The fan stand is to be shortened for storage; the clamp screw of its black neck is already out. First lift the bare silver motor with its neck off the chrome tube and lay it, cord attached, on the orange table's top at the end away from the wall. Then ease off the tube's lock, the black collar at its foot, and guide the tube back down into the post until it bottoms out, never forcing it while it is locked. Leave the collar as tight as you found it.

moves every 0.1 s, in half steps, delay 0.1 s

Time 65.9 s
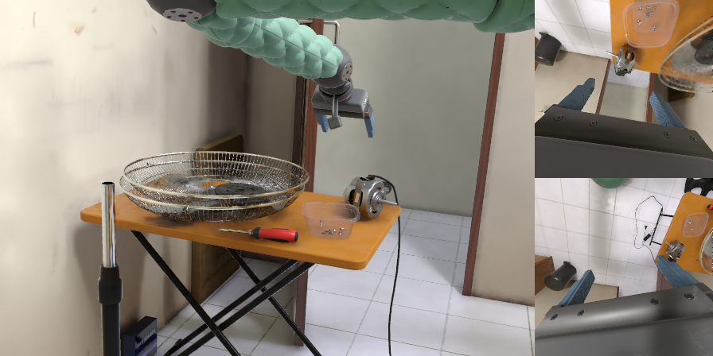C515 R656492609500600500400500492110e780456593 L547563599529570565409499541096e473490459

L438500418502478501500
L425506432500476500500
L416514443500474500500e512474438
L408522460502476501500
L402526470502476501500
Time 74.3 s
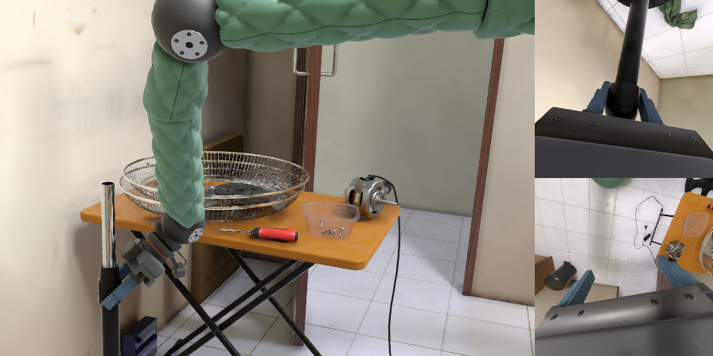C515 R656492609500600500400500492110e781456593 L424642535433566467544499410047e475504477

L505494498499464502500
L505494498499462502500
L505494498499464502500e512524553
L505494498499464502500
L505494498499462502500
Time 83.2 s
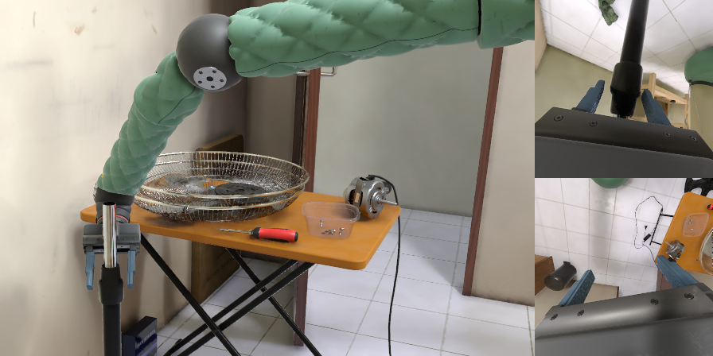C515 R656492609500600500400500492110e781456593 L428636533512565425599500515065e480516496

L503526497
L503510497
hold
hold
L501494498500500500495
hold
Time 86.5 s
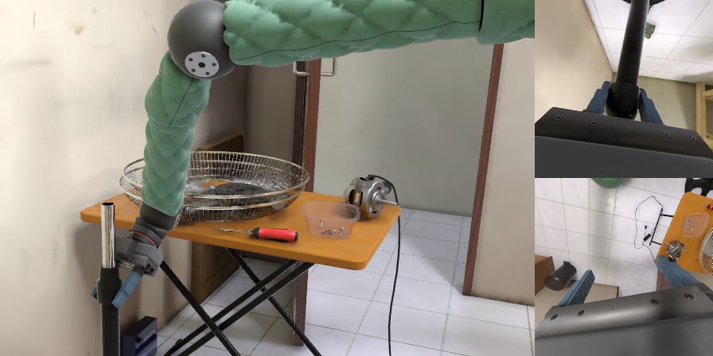C515 R656492609500600500400500492110e780456593 L425642534460565435585500448047e478511489

L497496503501540498500
L498496505501538498500
L498496505501538498500
L498496505501538498500
L498496505501538498500
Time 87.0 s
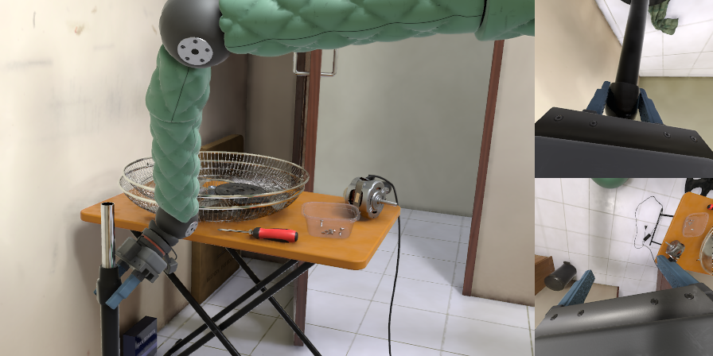C515 R656492609500600500400500492110e780456593 L424642535439565455559500419047e476506482

L498496505501538498500
L499496506501540498500
L499496506501540498500
L499496506501540498500
L501496507501538498500
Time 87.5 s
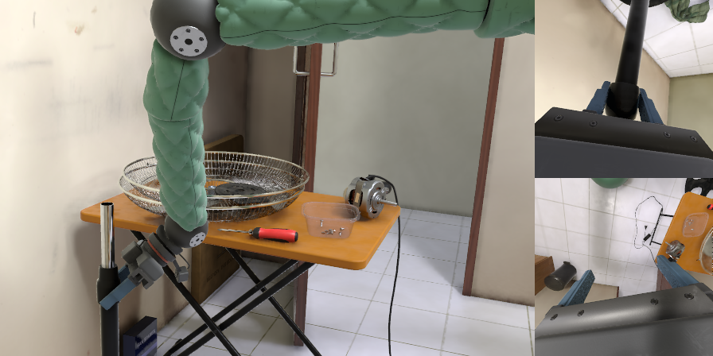C515 R656492609500600500400500492110e780456593 L423642536427565479527500404047e474503474

L501496507501538498500
L500496509501538498500
L501496507499538497500
L503496508499540497500
L503496508499538497500
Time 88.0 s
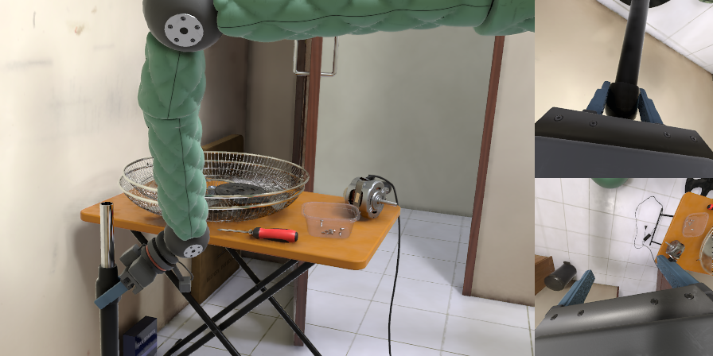C515 R656492609500600500400500492110e780456593 L423642537424565505493500400047e473500465

L503496508499538497500
L505496509499540497500
L506496507499538497500
L505496509499538497500
L507496510499538497500
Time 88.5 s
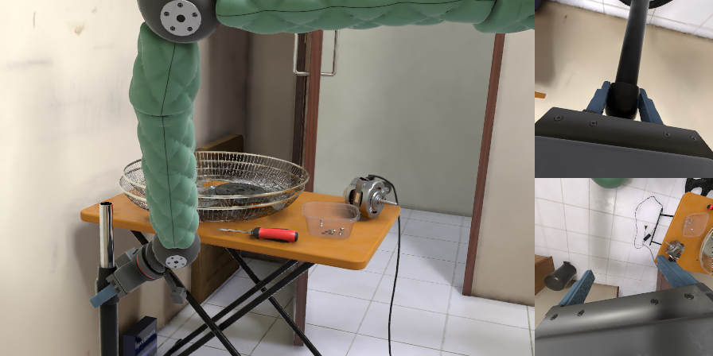C515 R656492609500600500400500492110e780456593 L423642538431565532458500409047e473496458

L508496508499538497500
L508496506499534497500
L509496504498528499500
L508496501498520499500
L508496501498512499500
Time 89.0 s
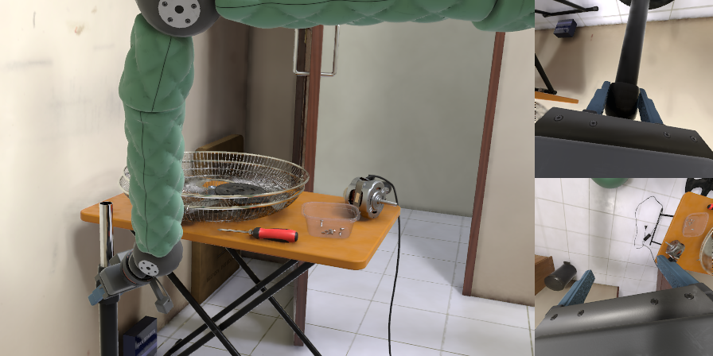C515 R656492609500600500400500492110e781456593 L424642540444565551432500426047e473494454

hold
hold
L505494498500506500530
hold
hold
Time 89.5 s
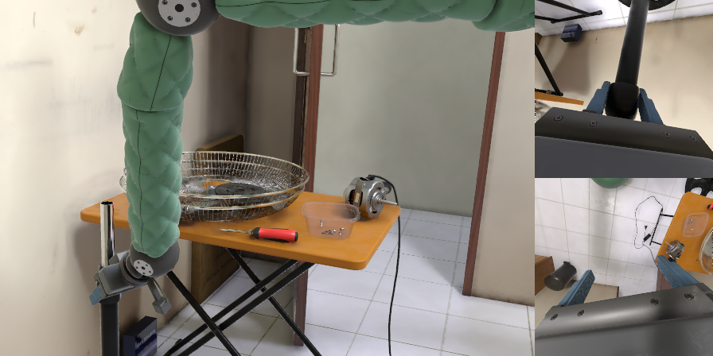C515 R656492609500600500400500492110e781456593 L424642540446565553430500429047e473494453

hold
hold
hold
L503496499
L507490494
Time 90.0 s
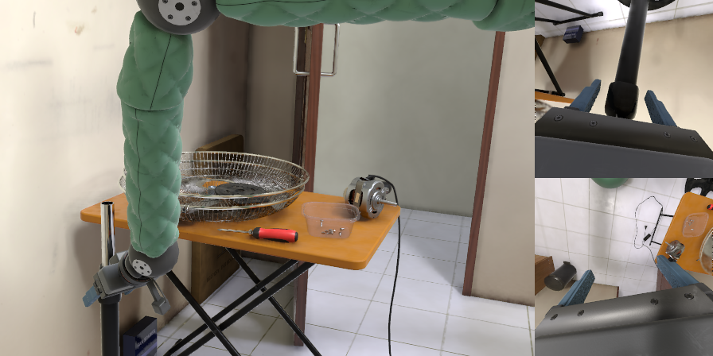C515 R656492609500600500400500492110e781456593 L424641540447565554428500430077e473494453

L512482488
L521470477
L532456466
L542444455
L548438451
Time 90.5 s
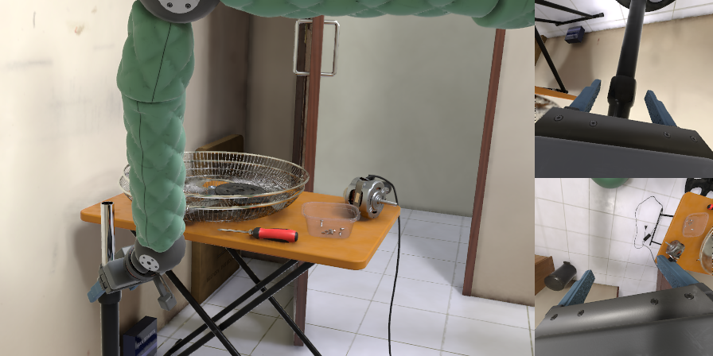C515 R656492609500600500400500492110e781456593 L429636535447565554428500430077e474489446

L545442457e511466439
L536454463
L525466474
L515478485
L510488493
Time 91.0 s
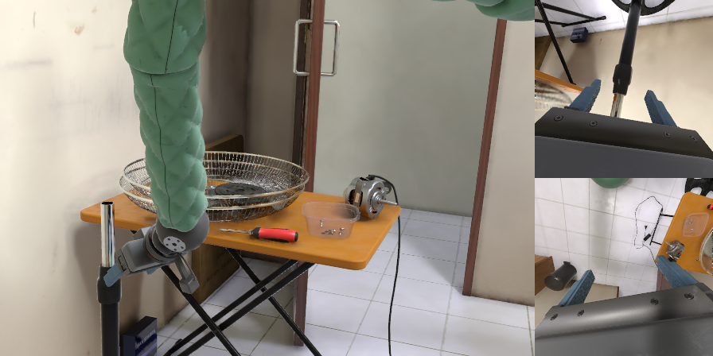C515 R657492609500600500400500492110e781456593 L439623525447565554428500430077e477479429

hold
hold
hold
hold
L500496500
hold
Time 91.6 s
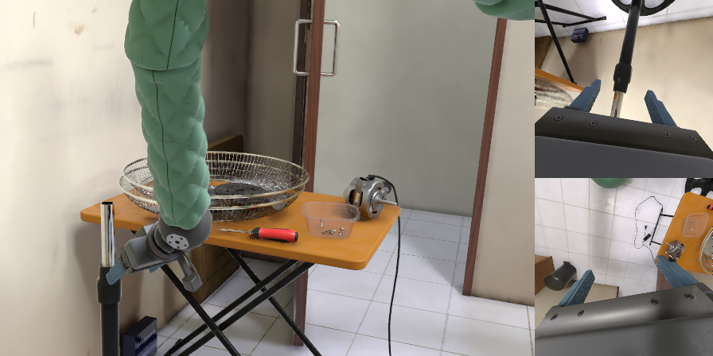C515 R656492609500600500400500492110e780456593 L440622524447565554428500430077e477478428

hold
hold
hold
hold
hold
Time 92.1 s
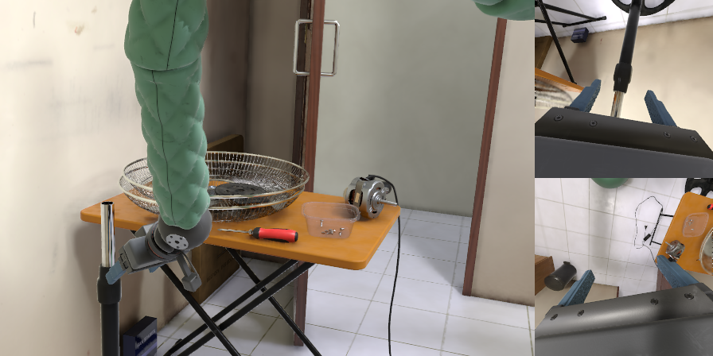C515 R656492609500600500400500492110e781456593 L440622524447565554428500431077e477478428

hold
hold
hold
hold
hold
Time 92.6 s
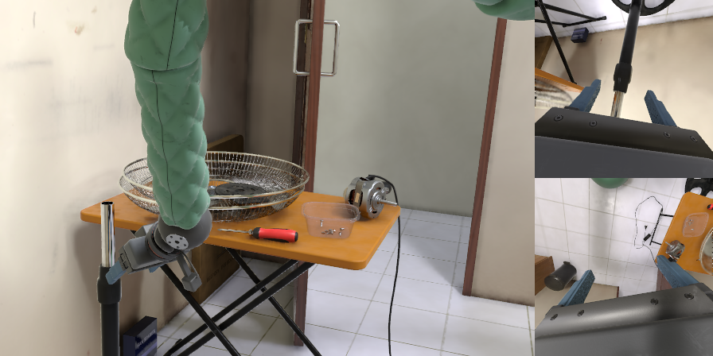C515 R656492609500600500400500492110e781456593 L440622524447565554428500431077e477478428

done
